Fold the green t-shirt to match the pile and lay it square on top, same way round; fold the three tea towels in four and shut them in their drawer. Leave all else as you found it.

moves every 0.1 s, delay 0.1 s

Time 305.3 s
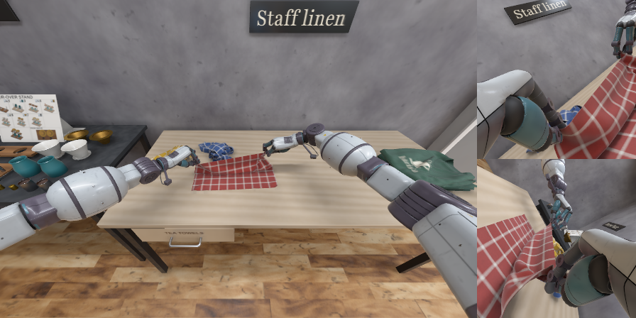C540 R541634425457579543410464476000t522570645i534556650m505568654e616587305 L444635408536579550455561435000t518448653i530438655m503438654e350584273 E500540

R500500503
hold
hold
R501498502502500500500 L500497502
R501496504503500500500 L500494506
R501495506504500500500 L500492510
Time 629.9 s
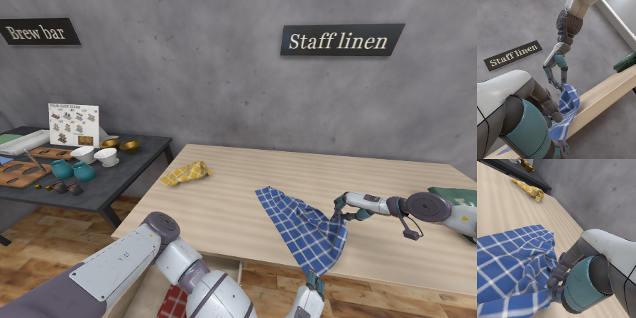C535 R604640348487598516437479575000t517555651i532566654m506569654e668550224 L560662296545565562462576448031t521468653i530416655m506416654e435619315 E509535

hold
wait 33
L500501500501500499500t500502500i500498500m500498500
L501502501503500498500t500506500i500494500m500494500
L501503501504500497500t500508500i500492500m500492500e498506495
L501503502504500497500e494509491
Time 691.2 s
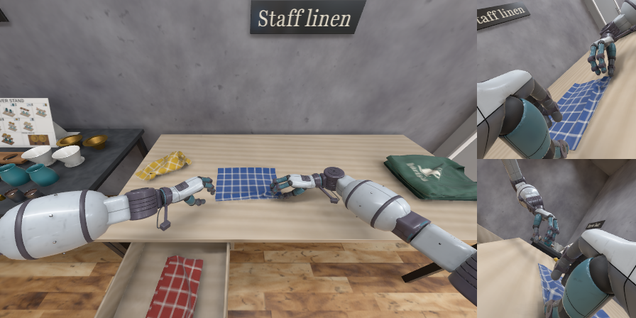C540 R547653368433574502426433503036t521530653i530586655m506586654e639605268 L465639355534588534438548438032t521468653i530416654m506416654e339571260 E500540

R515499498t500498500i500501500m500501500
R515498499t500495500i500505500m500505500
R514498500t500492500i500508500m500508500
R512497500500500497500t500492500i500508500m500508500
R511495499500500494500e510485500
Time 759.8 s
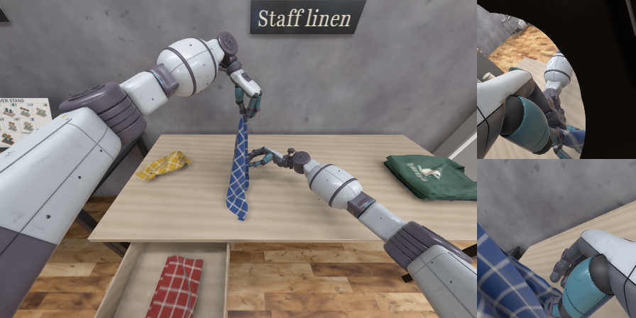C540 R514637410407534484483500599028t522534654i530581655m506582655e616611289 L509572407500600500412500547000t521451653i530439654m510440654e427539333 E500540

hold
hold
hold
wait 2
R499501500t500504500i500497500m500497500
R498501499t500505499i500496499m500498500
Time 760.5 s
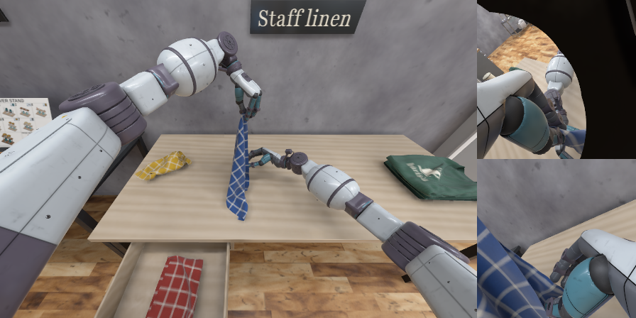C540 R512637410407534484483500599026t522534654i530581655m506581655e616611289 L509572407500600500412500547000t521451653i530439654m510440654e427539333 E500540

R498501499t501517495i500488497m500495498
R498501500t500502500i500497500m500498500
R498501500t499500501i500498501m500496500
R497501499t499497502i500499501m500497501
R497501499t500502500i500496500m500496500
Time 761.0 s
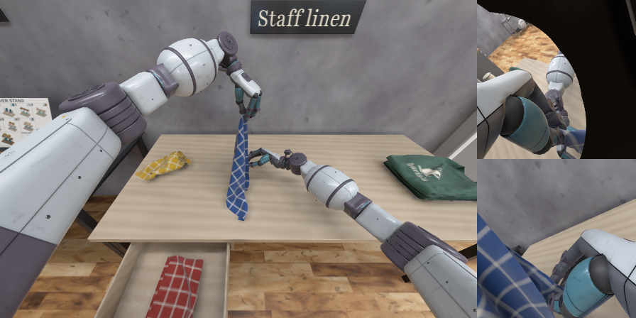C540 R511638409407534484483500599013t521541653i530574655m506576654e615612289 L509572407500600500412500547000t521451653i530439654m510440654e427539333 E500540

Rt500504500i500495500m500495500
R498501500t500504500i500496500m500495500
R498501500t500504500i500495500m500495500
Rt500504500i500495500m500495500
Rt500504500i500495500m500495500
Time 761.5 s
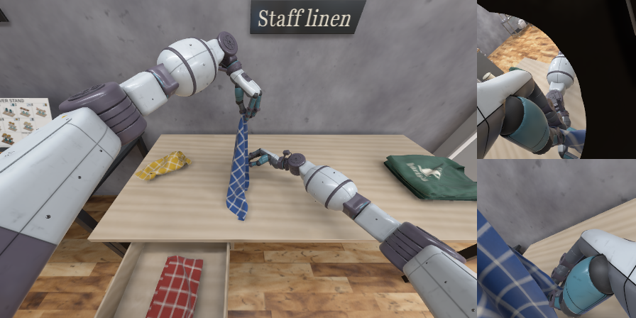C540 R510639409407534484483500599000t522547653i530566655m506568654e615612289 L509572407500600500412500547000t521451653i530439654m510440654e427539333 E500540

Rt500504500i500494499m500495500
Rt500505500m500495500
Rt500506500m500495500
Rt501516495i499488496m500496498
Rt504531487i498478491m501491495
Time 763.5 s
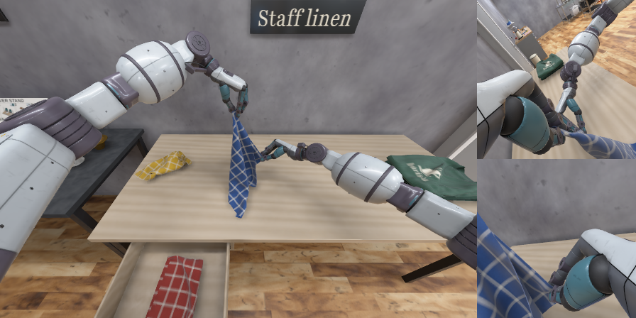C540 R531622403421562500489485598000t520551653i530563655m504556652e641587282 L497566403515599500401515503000t521451653i530439654m510441654e396544324 E500540

R511471484505502491500 L485488485501486493500
R509469482505502491500 L485488482501486494500
R508469481505502491500 L485487481501486494500
R506468480506502491500 L485488479500486494500
R505468479506502491500e514481487 L486489478500485494500
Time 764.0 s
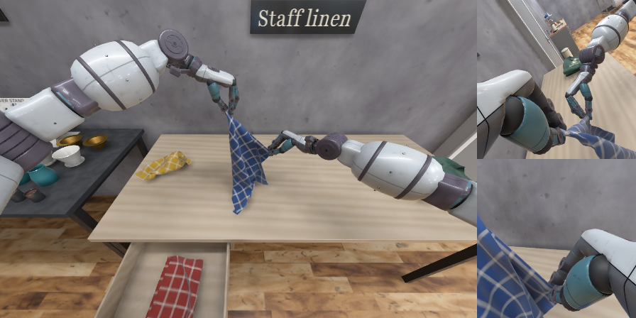C540 R537607394433573511490477597000t520551653i530563655m505556652e651574275 L490559394525597507406526478000t521451654i530439654m510441654e375546312 E500540

R505468479505502491500 L488490478501485494500
R506467480505502491500 L489491478502486494500e467493471
R505468479505501491500 L489492478502486495500
R504468478505501491500 L490491477503486496500
R502468477505502491500 L490491476503486496500
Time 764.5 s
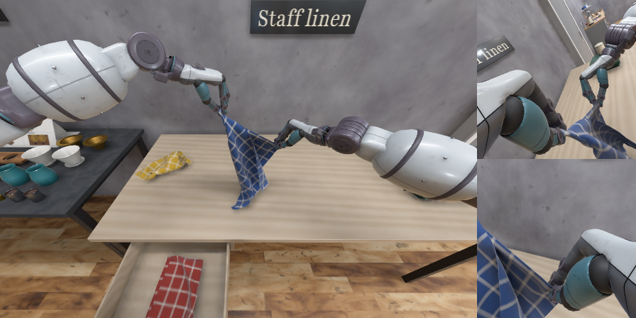C540 R540589383446582521489469594000t520552653i530563655m504557652e657565268 L484554383531593518418536455000t521452654i530439654m510441654e358542296 E500540

R503467477505502491500 L490492476503487496500
R502467476505502491500 L490493476503487495500
R501469476504502492500 L490494476502486495500
R499469477505502491500 L491496476502486496500
R500469477505502491500e503484498 L492497476503486497500e486496479
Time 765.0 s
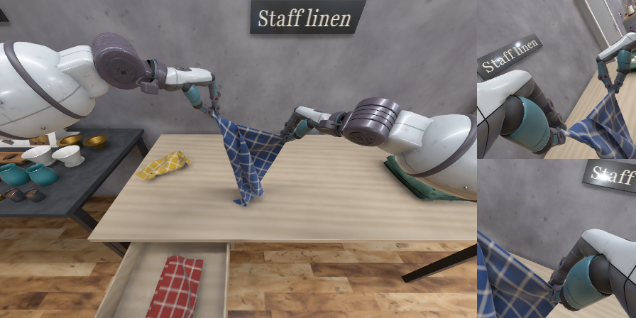C540 R542572371461587532488461591000t521552653i530563655m505555651e660558264 L479551370532590531435544438000t522452654i530439654m510442654e347541283 E500540

R499471477505502490500e502484501 L493498476503485498500
R499471477506502490500 L494497476502485499500
R497472476506502489500 L495499477502485499500
R497473477506502489500 L497499477503485499500
R496475479505502490500 L497499479503486499500
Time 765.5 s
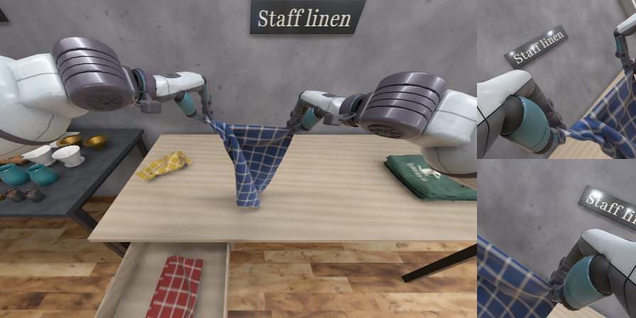C540 R541557358479588544484453587000t521553653i531564655m505555651e660552266 L476550358525587543456550425000t522452654i530439655m510442653e343541276 E500540

R497479482504502492500 L498499481502488499500
R498485486503502494500 L499500486501491499500
R498490491502501495500 L500500491501494500500
R499495496 L500500496
R500498499 L500500499500498500500
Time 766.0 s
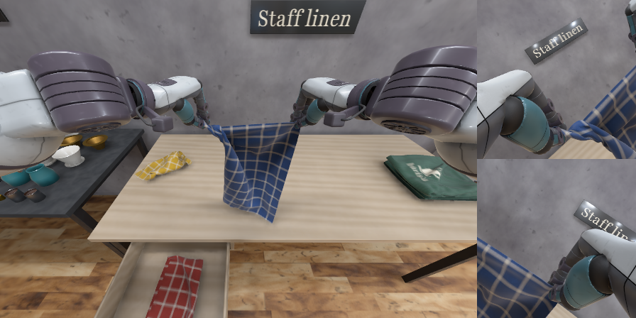C540 R541549352489587549481450585000t521553653i531564655m505555651e659548270 L475549351520585549468553422000t522452654i530439655m510442653e344541278 E500540

hold
hold
hold
hold
hold
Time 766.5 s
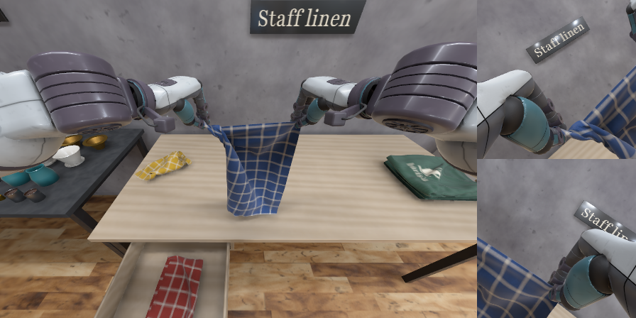C540 R541549351489587548481450585000t521553653i531564655m505555651e659548270 L475549351520585549469553421000t522452654i530439655m510442653e344541278 E500540

hold
hold
hold
hold
hold
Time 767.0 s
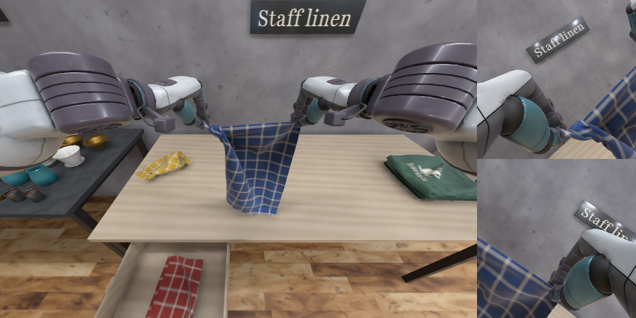C540 R541549351489587548481450585000t521553653i531564655m505555651e659548270 L475549351520585549469553421000t522452654i530439655m510442653e344541278 E500540

hold
hold
hold
hold
hold
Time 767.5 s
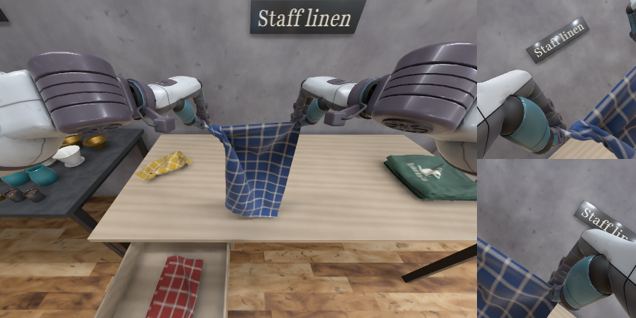C540 R541549351489587548481450585000t521553653i531564655m505555651e659548270 L475549351520585549469553421000t522452654i530439655m510442653e344541278 E500540

hold
hold
hold
hold
hold
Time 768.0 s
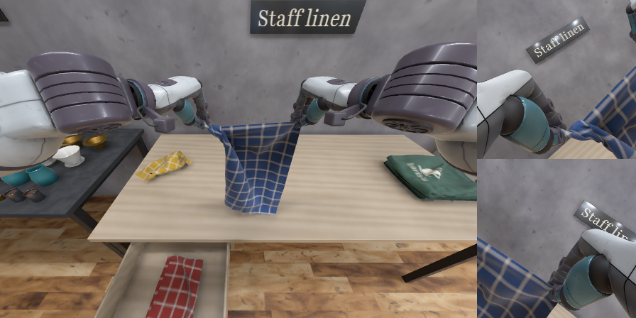C540 R541549351489587548481450585000t521553653i531564655m505555651e659548270 L475549351520585549469553421000t522452654i530439655m510442653e344541278 E500540

hold
hold
hold
hold
hold
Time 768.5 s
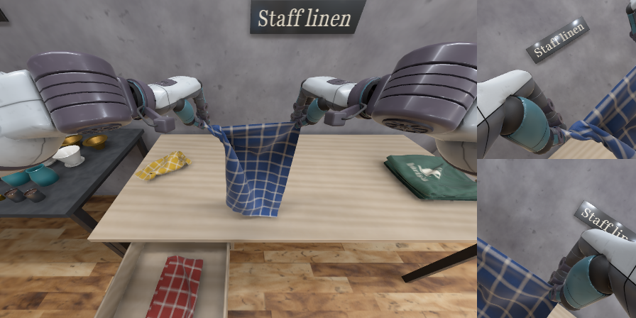C540 R541549351489587548481450585000t521553653i531564655m505555651e659548270 L475549351520585549469553421000t522452654i530439655m510442653e344541278 E500540

hold
hold
hold
hold
hold
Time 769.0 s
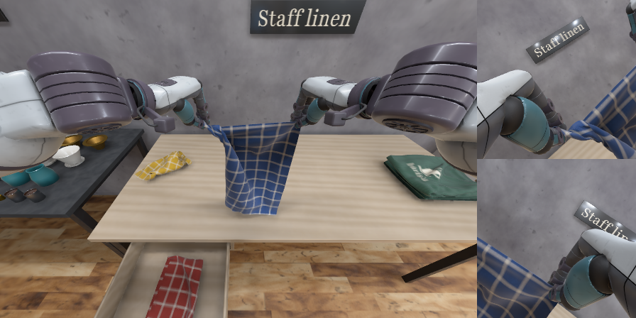C540 R541549351489587548481450585000t521553653i531564655m505555651e659548270 L475549351520585549469553421000t522452654i530439655m510442653e344541278 E500540

hold
hold
hold
hold
hold
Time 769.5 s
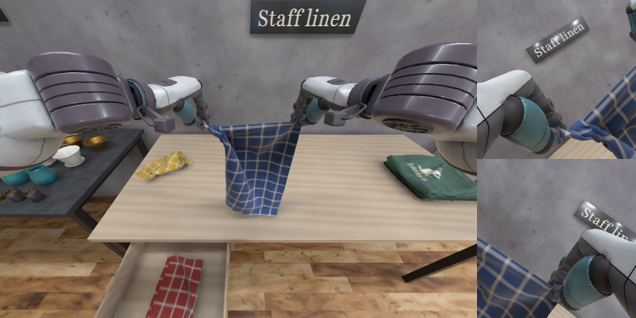C540 R541549351489587548481450585000t521553653i531564655m505555651e659548270 L475549351520585549469553421000t522452654i530439655m510442653e344541278 E500540

hold
hold
hold
hold
hold
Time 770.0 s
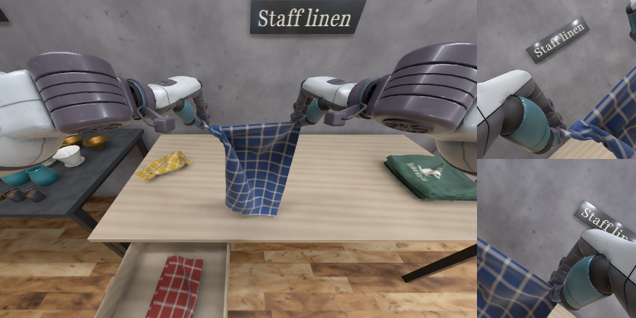C540 R541549351489587548481450585000t521553653i531564655m505555651e659548270 L475549351520585549469553421000t522452654i530439655m510442653e344541278 E500540

hold
hold
hold
hold
hold
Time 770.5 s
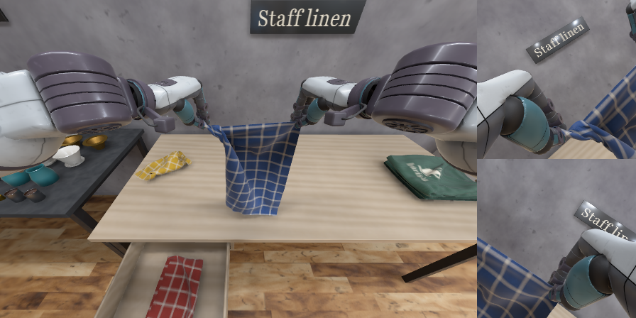C540 R541549351489587548481450585000t521553653i531564655m505555651e659548270 L475549351520585549469553421000t522452654i530439655m510442653e344541278 E500540

hold
hold
hold
hold
hold
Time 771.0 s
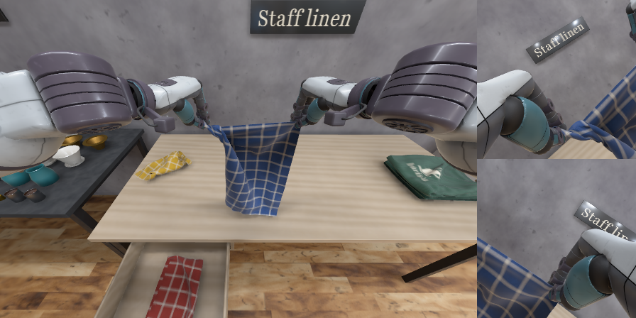C540 R541549351489587548481450585000t521553653i531564655m505555651e659548270 L475549351520585549469553421000t522452654i530439655m510442653e344541278 E500540

hold
hold
hold
L500500500500502499500
L499501500500504496500
L498501500501507494500
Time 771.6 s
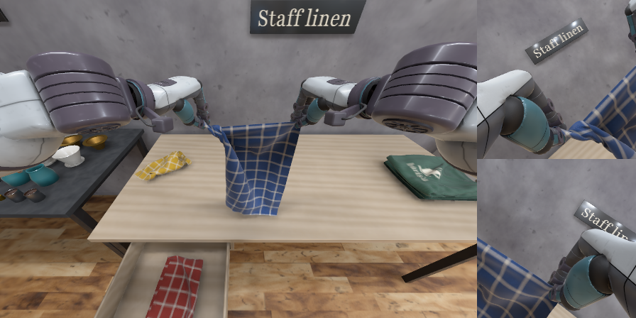C540 R541549351489587548481450585000t521553653i531564655m505555651e659548270 L475549351523584548468554422000t522452654i530439655m510442653e343542276 E500540

R499499500 L498500500501509492500
L499500500501510490500
L500502501501510489500e486505474
L500502501501511489500
L500501501502511489500
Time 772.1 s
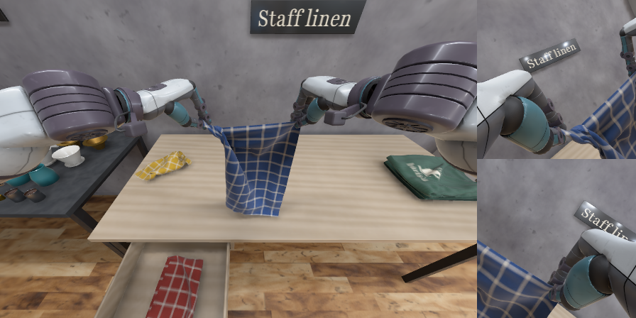C540 R541549352489587548481450585000t521553653i531564655m505555651e659548270 L476550351545578544463561430000t522452654i530439655m510442653e337545264 E500540

L499501501502511489500
L499502501501512489500
L499502501501512488500
L500502501501511489500
L500502501501510490500
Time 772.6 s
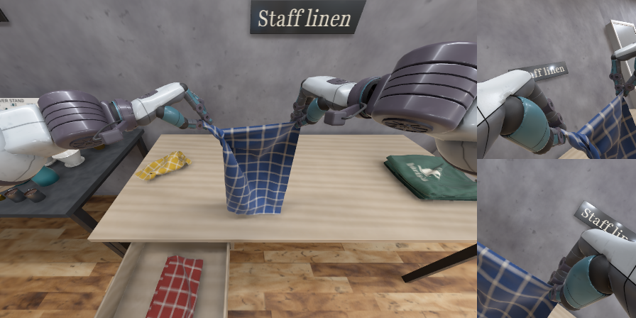C540 R541549352489587548481450585000t521553653i531564655m505555651e659548270 L477550351567566534462570439000t522452654i530439654m510442653e334547257 E500540

L501501501501510490500
L502501501501508492500
L501500502500505494500
L501501501500504496500
L499500501500503497500e503472503
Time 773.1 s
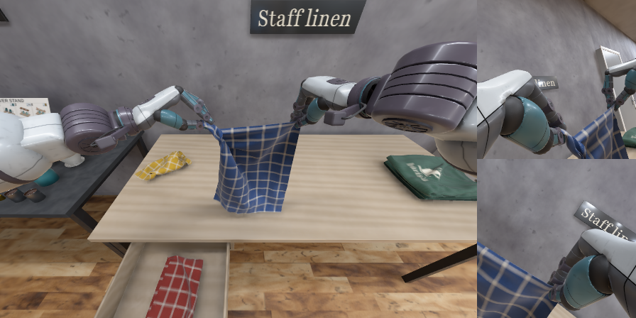C540 R541549352489587548481450585000t521553653i531564655m505555651e659548270 L477550352578556526464575445000t522452654i530439654m510442654e334539257 E500540

L499500501500503497500
L500500500500504497500
R500501500 L501502500500504497500
L501501501501506494500e504498508
L501502501501509491500
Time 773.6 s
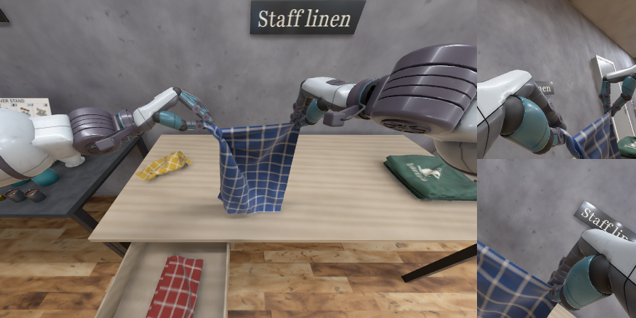C540 R541550352489587548481450585000t521553653i531564655m505555651e659549270 L477550352584550521466579449000t522452654i530439654m510442654e335532259 E500540

L501503502501510491500
L501502502501509492500
L501501501500507494500
L501501500500505496500
hold
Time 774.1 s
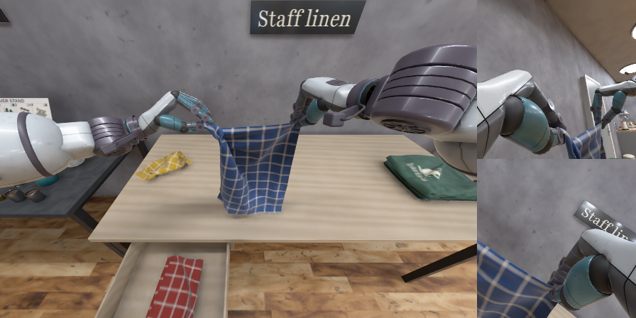C540 R541550352489587548481450585000t521553653i531564655m505555651e659549270 L478550352592539508469583454000t522452654i530439654m510442654e338532265 E500540

L500500500500501499500
hold
hold
hold
hold
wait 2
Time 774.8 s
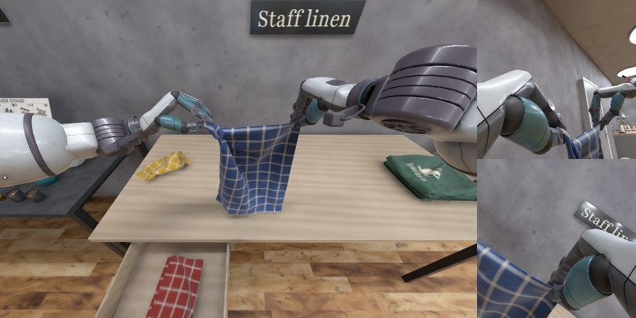C540 R541550352489587548481450585000t521553653i531564655m505555651e659549270 L478551352592538508469584455000t522452654i530439654m510442654e338532265 E500540

hold
hold
hold
hold
L500500500507503500500
L500500500515506501500
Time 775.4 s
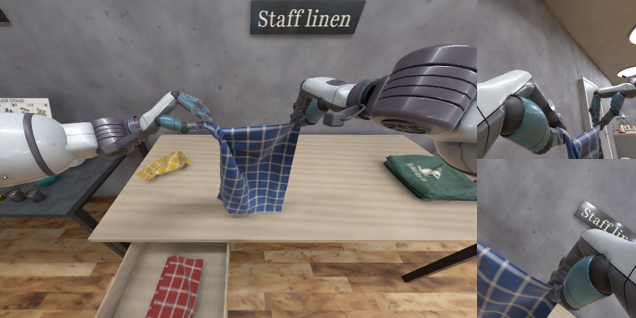C540 R541550352489587548481450585000t521553653i531564655m505555651e659549270 L478550352592538508469585459000t522452654i530439654m510442654e338532266 E500540

L500500501521509502500
L500500501526511502500
L500501501530513503500e513493523
L501501500533514503500
L501499500534515503500
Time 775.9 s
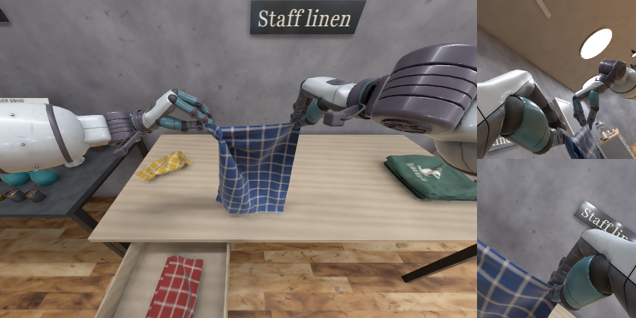C540 R541549352489587548481450585000t521553653i531564655m505555651e659548270 L478550352592538509462592511000t521452654i530439654m510441654e343530275 E500540

L500499500534515503500e516492524
L500500500534515504500
L501500500535515504500
L501500501535516504500e516488520
Re501497499 L500500501535515504500
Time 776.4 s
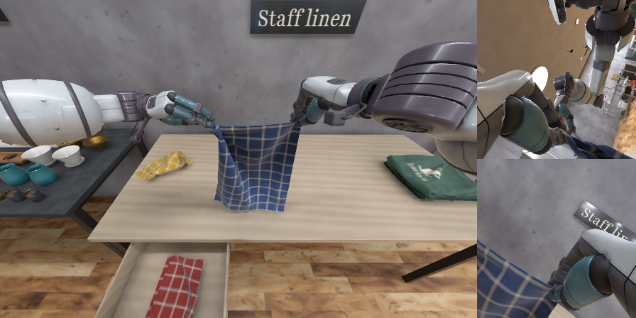C540 R541549351489587548481450585000t521553653i531564655m505555651e659548270 L478550351592537508469561572000t520451653i530440654m510440654e351526286 E500540

L501499500534515504500
L501498499534515504500
L500500500535515504500e510484508
L500500500535514504500
L501499500534514504500
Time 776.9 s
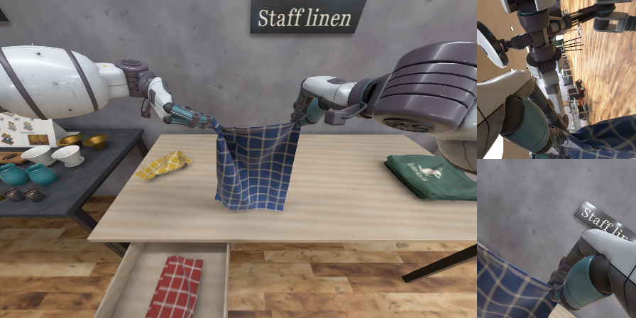C540 R541549351489587548481450585000t521553653i531564655m505555651e659547269 L478550351593537508490502600000t520451653i530440654m510440654e356519290 E500540

L500499500534514504500e504485500
L500499500534514504500
L500499500535514504500
L500501500534514504500e496489491
L500499500534514504500
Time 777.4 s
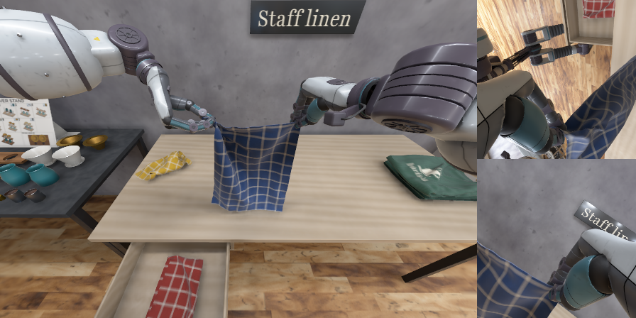C540 R541549352489587548481450585000t521553653i531564655m505555651e659547270 L478550352593537507517442580000t520451653i530440654m510440654e356513289 E500540

L500499499534513504500
L500499499535513503500e490493484
L500500499535513503500
L499499499535513503500
L499500499534513504500
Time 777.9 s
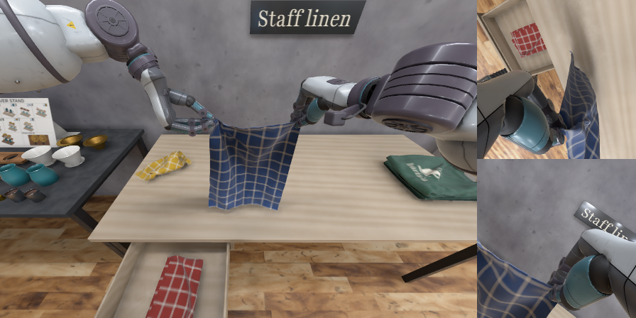C540 R541550352489587548481450585000t521553653i531564655m505555651e659548270 L478550352593537507535409522000t520451653i530440654m510440654e351511281 E500540

L500500500534513503500e488503482
L501500500534514503500
L500500499534513503500
L499500499535513502500
L499501499535514502500e484515478
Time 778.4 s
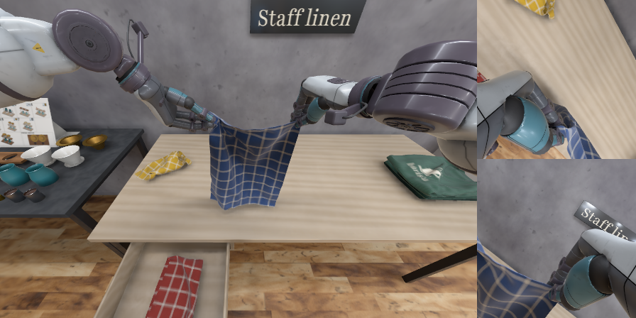C540 R541549351489587548481450585000t521553653i531564655m505555651e659547270 L478550352592539507537419455000t519451653i530440654m510439654e344516271 E500540

L499500499534513502500
L500500499534513502500
L500502500534514501500
L500501500534514501500e488520481
L499501500534513501500
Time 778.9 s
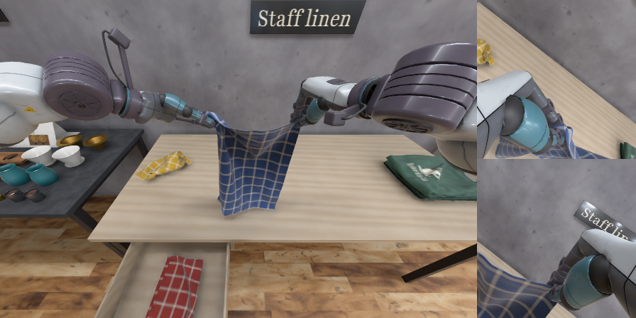C540 R541549351489587548481450585000t521553653i531564655m505555651e659547269 L478550352592539507521466408000t519451653i530440654m511439654e337525262 E500540

L499501499535513501500
L499501500535514501500
L499501499533514501500
L499501500526511501500
L499502500520508500500e498520497
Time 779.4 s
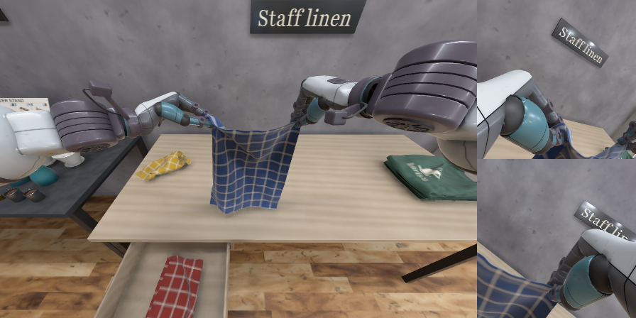C540 R541549351489587548481450585000t521553653i531564655m505555651e659547270 L478549351592539508498525403000t519451653i530440654m511438654e334536257 E500540

L500501500517508500500
L500502500515507500500
L499501501513506500500
L499501501512505500500
L500500501508504500500
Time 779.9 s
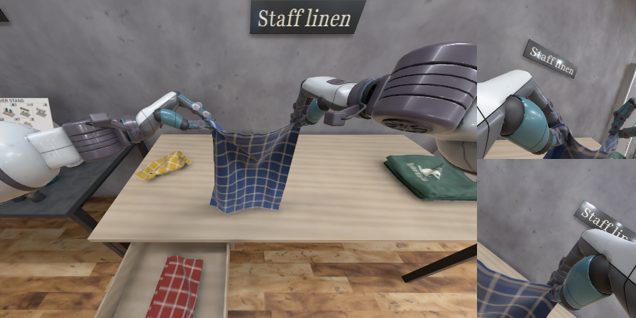C540 R541549352489587548481450585000t521553653i531564655m505555651e659547270 L478550352592539508486551415000t519451653i530440654m511438654e334548257 E500540

hold
L500499500500500499500
hold
hold
hold
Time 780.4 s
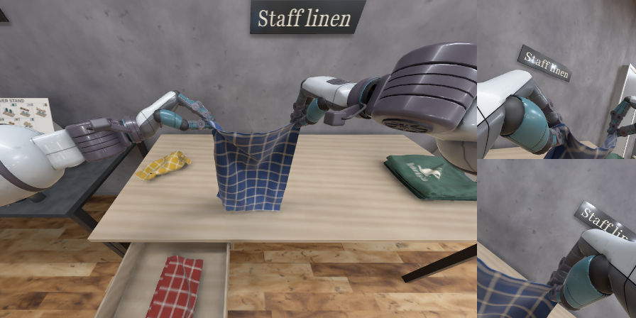C540 R541549352489587548481450585000t521553653i531564655m505555651e659548270 L478550352592538508485553416000t519451653i530440654m511438654e334550257 E500540

L500500500501499502500
L500499499502498505500
L500498499502497507500
L500498499502496509500e499476499
L499498499503496511500
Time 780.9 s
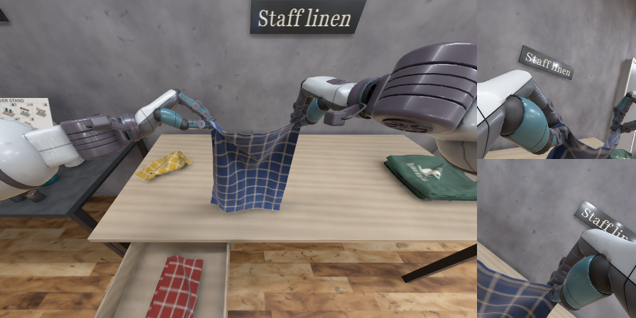C540 R541549352489587548481450585000t521553653i531564655m505555651e659548270 L478550352588546513484554417000t519451653i530440654m511438654e334542257 E500540

L499499498504495512500
L499498498504494513500e501479499
L499499499503494513500
L500498498503495513500
L500498499504495514500
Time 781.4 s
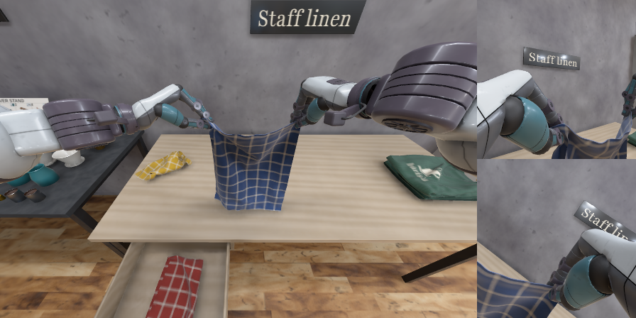C540 R541549352489587548481450585000t521553653i531564655m505555651e659548270 L477550351574563524480555419000t519451653i530440654m511438654e334532256 E500540

L500498499504495514500
L500499499504494513500
L500498499504494513500
L501498498503494513500
L500498499503494513500
